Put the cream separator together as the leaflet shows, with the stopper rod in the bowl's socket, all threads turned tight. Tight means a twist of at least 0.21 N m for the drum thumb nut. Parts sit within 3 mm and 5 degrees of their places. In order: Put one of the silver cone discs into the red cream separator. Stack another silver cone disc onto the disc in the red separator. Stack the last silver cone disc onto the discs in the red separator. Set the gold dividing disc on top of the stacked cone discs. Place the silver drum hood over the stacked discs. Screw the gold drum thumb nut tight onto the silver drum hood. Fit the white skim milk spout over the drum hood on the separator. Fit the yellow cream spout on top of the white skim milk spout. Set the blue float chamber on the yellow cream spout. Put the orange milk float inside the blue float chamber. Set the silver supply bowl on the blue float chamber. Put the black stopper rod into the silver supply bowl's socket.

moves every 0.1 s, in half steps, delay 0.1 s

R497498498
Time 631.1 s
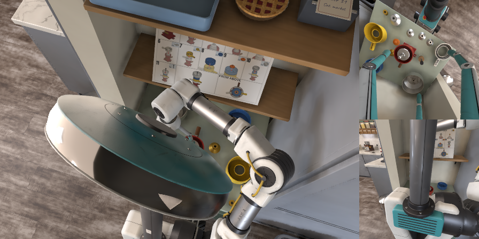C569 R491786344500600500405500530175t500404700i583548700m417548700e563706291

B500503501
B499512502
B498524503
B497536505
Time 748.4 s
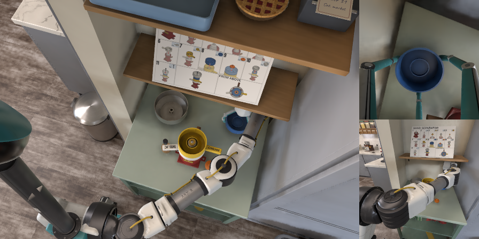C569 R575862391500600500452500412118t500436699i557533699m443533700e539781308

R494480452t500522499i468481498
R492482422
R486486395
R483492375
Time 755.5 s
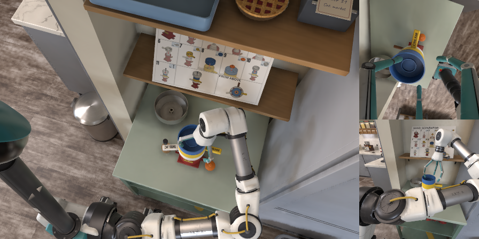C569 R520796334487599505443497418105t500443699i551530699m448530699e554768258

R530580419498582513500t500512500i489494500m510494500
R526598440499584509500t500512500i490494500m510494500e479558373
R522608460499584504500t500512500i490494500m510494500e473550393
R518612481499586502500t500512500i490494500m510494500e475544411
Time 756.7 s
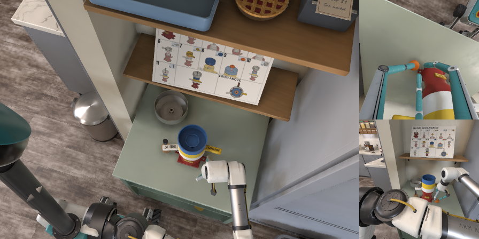C569 R533844322498598522411489544030t500480699i519511699m481511699e547785219

R510528524501538498500t500498501i502501501m498501501
R506514516501522498500
R502506511500512500500
R500502507500506500500
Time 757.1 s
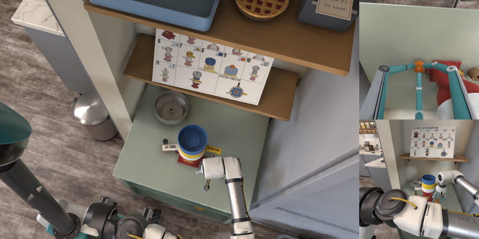C569 R536854327506598521429489570026t500481699i517509699m483510699e549783224

hold
hold
hold
hold
R499508504
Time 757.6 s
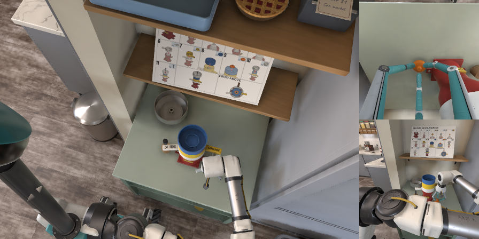C569 R536854328506598521431489572028t500480700i517510699m482510699e550783225

R503518514
R504530522
R507534526
R504530522
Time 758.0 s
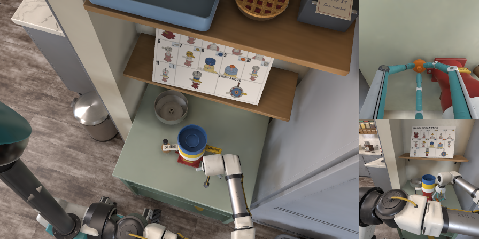C569 R537858330506598521431489572028t500480700i518510699m482510699e550782228

R504522515
R501512510
R501506506
hold
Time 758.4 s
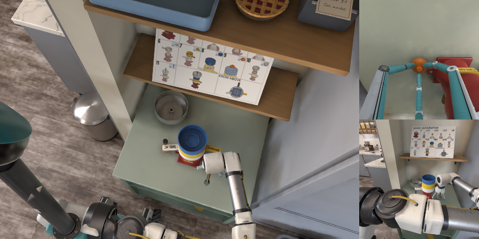C569 R538862333506598521431489572028t500480700i518510699m482510699e552782231

hold
R497498501
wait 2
Rt500505500i497498501m504498500
hold
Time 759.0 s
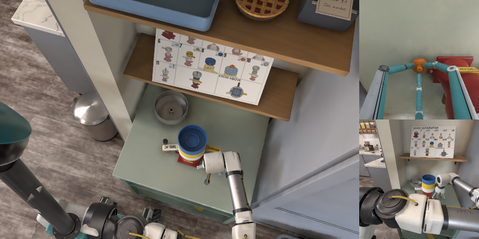C569 R538862334506598521431489572028t500480700i517510699m482510699e552782232

Rt500506500i496498500m504498500
Rt500506500i495497500m504498500
Rt500506500i495497500m504498500
Rt500507500i500499500m500499500
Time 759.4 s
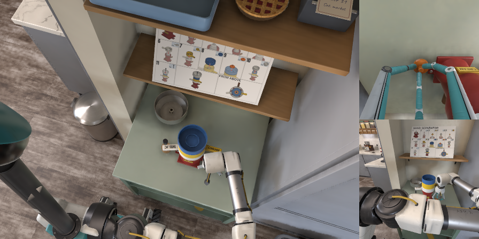C569 R538862334506598521431489572018t500486700i513508700m487508700e552782232

Rt500507499
Rt500506500m500501500
Rt500503499i495497499m505498499
Rt500506497i488493496m512493496
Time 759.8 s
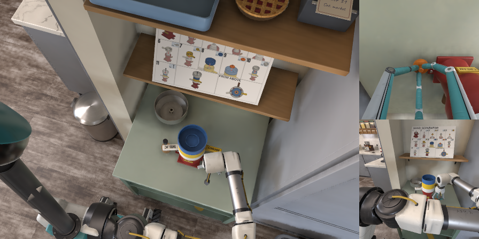C569 R538862334506598521431489572013t500494700i513508700m486508700e552782232

Rt500511495i482489493m518490493
Rt500513494i481489492m519490492
R497490493t500512495m519492492
R494476487i483492494m517497494
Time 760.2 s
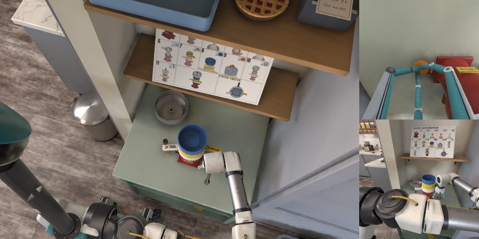C569 R538862334506598521431489572000t500499697i507503697m492501697e552782232

R490462476t500509497i486493495m514496495
R486450467500498500500t500496503i502501502m499503502
R483448460500488500500t500498503i499499502m501501502e489514456
R482450454500472500500i497499501
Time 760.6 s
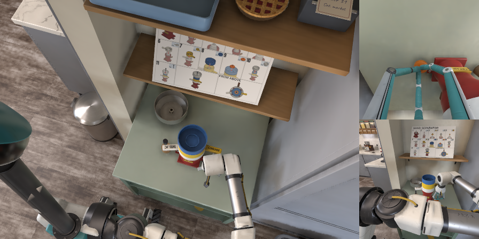C569 R537856330506598521431489571001t500498699i508504699m491503699e551782228

R482442454500454500500i495498499m505499500
R485426461500440500500i494497499m505498500
R490438476500454500500m506498500
Rt500504499i494497498m505498498
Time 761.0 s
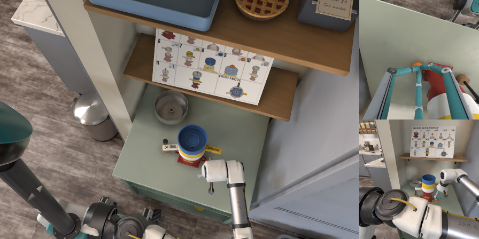C569 R534846323500597522414489550000t500497700i507503701m492503701e548784220

Rt500505498i492496497m507497497
Ri493497497
Rt500505498i492496497
Rm507496497
R497510501503506499500t500501498i496497497m504498497
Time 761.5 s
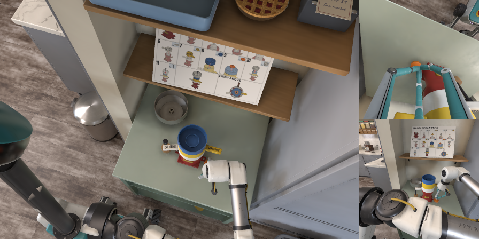C569 R534844322499598522411489545000t500497700i506504701m493503700e547784219

R498526503503514499500t500491500i504503499m496503499
R497540512506524499500t500484500i511507499m490507500
R500546524506532499500t500485501m490507501
R501540527506530499500t500492500i507504500m493504500
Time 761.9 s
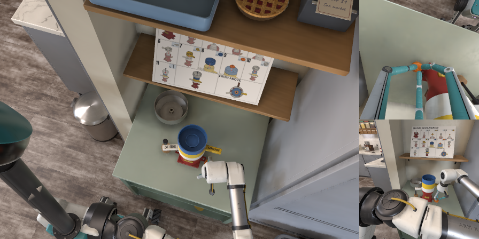C569 R534848324501597524416488553019t500484699i513508699m487508700e547784218

R502528526503522499500
R502514518503514499500
R499506512500508500500
R498502506
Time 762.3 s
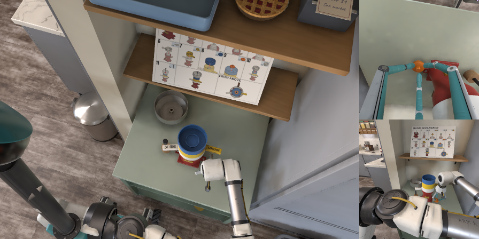C569 R535853328504597525423487563028t500480699i517510699m482510699e549783222

R499500502500502500500
hold
hold
hold
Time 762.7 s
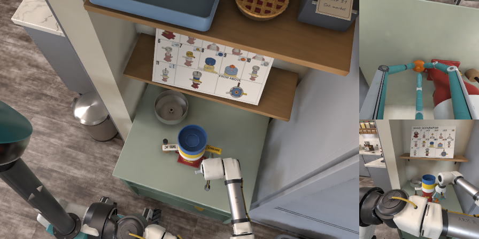C569 R535854329505597525424487564028t500480699i517511699m482511699e549783223

R500508507
R503520517500502500500
R507532526
R506536531
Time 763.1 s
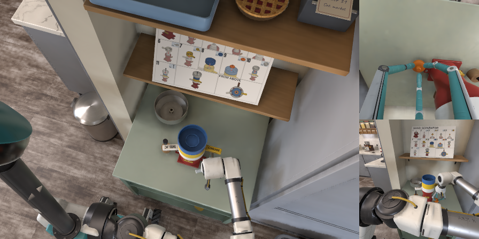C569 R536856330505597525424487564028t500480699i517511699m482511699e549783224

R507530526501500498500
R504522519
R502514511
R500508507
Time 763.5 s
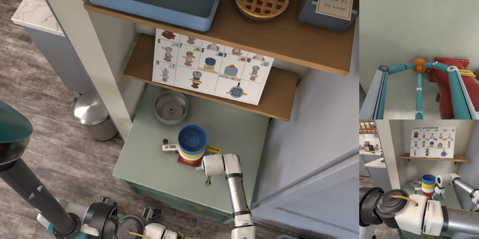C569 R537862335505597525424487564028t500480699i517511699m482511699e551782229

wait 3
Ri501500501
Rt500501500
hold
Rt500505500i498498500m503498500
R497498501t500505498i494496498m506496498
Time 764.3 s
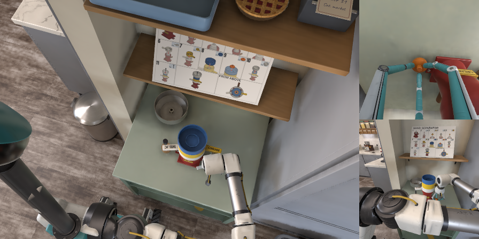C569 R537862335505597525424488564028t500479700i517510699m482511699e551782230

R497496501t500511497i488492496m513492496
Rt500515495i484491494m516491494
hold
Rt500506499i492496498m507496498
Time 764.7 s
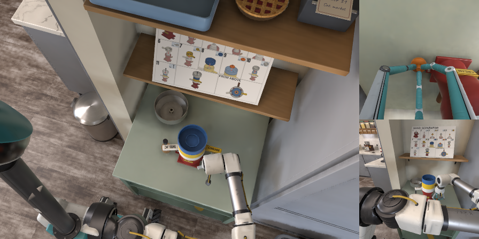C569 R537862336505597525424488564012t500486698i510505697m490506697e551782230

R497496491496500502500
R495496479489500502500
R493496467481500504500t500504499i494497498m505496498
R492498458475500505500t500502499i497498499m502498499
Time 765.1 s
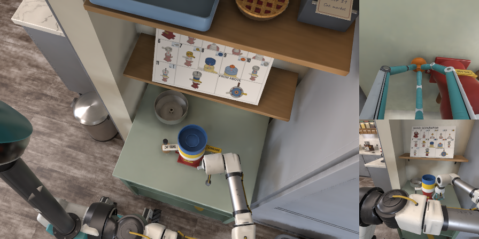C569 R537862335505597524425488564012t500486698i510506698m490506698e551782230

R491498453472500505500t500501500i499499500m501499500
R490500450472500505500m500499500
R491498453475500505500t500501500m501499500
R492498458482500505500t500499500i500500499m500501500
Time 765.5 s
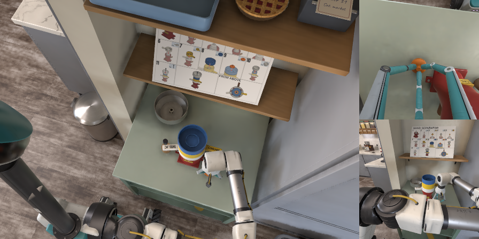C569 R536862326501600508425496566014t500485699i511506698m489506698e552781232

R492498468489500502500i501501500m499501500
R494498477
Rt500503500i498499500m502499500
R497498493
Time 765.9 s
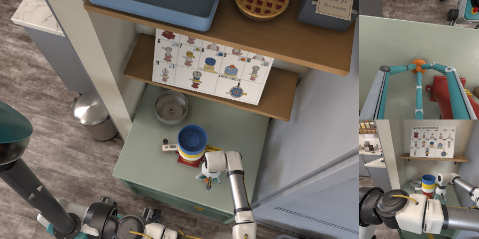C569 R535862319500600500425500566016t500484699i511507698m488507698e552781232

Rt500499501i503502501m498501501
Rt500497501i504502501m497502501
Ri504502501m496502501
Rt500499500m499500500
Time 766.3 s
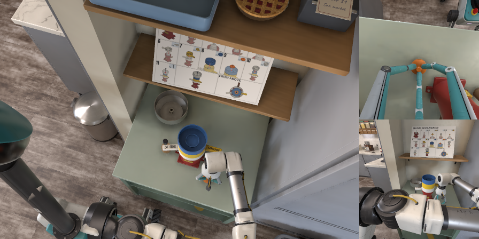C569 R534862319500600500425500566018t500484700i513508699m487508699e552781231

Ri500500501
Ri499500500
Rt500504500i497498500m503498500
Rt500505500i495497500m504498500
Rt500505500m504498500
Rt500501500i495497500m501500500
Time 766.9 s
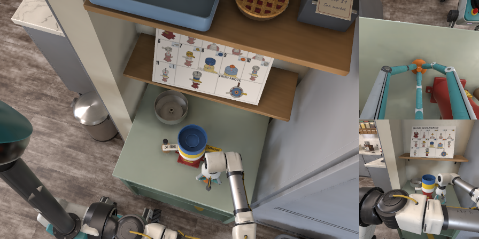C569 R534863319500600500425500566015t500486700i512507700m488507699e552781231

Rt500504498i494497497m505497498
Rt500510496i488493494m512493495
Rt500512496i487492494m515491494
Rt500509497i489493495m513493495
